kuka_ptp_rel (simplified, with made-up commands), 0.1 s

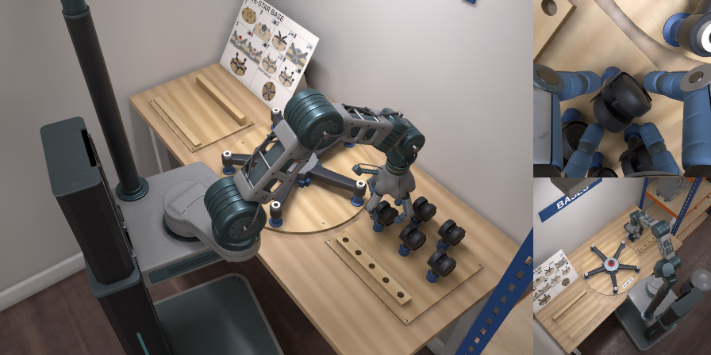R joints 66 -66 35 92 0 53 -11, 559 -153 76, 0 0 -100, 98 18 0, 68, tips 0 -43 157, 43 0 158, 0 44 158, -44 0 158. Torso joints 585. Base. Camera -83 -820 1130, 27 63 -73, 91 -41 -1

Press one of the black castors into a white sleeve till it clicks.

PTP_REL {A1 -0.07, A2 0.10, A3 0.46, A4 0.06, A5 0.01, A6 -0.53, A7 -0.04}
GRIP(67.8)
